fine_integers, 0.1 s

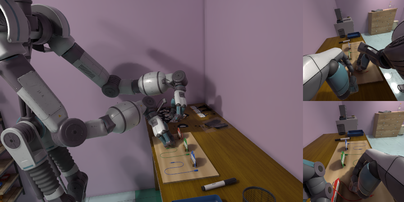R 636 31 7, 57 -3 -82, -10 -99 -3, 0, tips 25 46 132, 28 67 135, 9 55 92. L 645 147 92, -35 -13 -93, -34 94 -1, 5, tips 24 -40 133, 27 -76 135, 8 -55 93. Base. Camera 622 -949 535, -8 96 -28, 99 6 -8
63612,3146,686,-29917,1596,-9303,0,2468,4564,13247,2756,6726,13488,864,5454,9203,64528,14737,9151,4699,-27224,1008,455,2403,-4039,13292,2668,-7616,13546,831,-5453,9290,0,0,0

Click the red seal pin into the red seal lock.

61930,2919,888,-29860,1202,-9281,0,2453,5005,13073,2798,6359,13309,863,5445,8850,61660,12722,8170,5936,-26794,1444,446,2410,-4098,13336,2664,-7624,13542,816,-5455,9257,-4,-18,1
